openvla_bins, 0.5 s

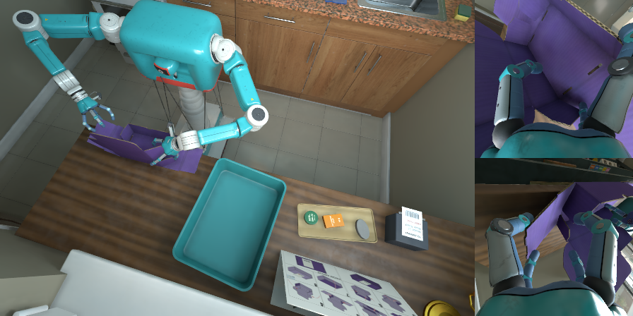R -617 -158 1055, 44 77 46, 47 24 -85, 81, tips 0 -47 123, 46 0 123, 0 47 123, -47 0 123. L -343 -40 1027, -75 13 65, 30 -81 50, 126, tips 0 94 107, 31 0 123, 0 -80 119, -79 0 119. Base. Camera 991, 1 -41 -91

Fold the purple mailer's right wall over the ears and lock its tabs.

154 143 84 133 150 154 162 128 129 129 128 128 128 128 128 128 128 128 128 128 128 128 128 128 128 255 128 128 128 128 128 128 128 128 128 128 128 128 128 128 128
